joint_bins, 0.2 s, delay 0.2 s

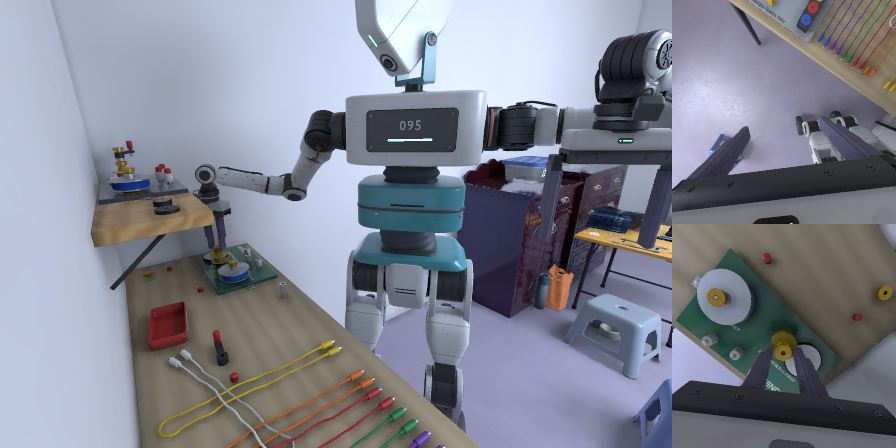R joints -42 30 79 92 48 -105 125, 16 -673 85, 0 0 -100, -7 -100 0, 38. L joints 99 72 -79 123 -76 105 -127, 350 311 319, 0 0 -100, 0 -100 0, 128. Torso joints 390. Base. Camera 935 51 515, -91 -27 -32, -28 96 -3

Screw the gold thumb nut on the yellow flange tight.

112 132 122 128 143 139 60 76 128 128 128 128 128 128 128 255 128 128 128 128
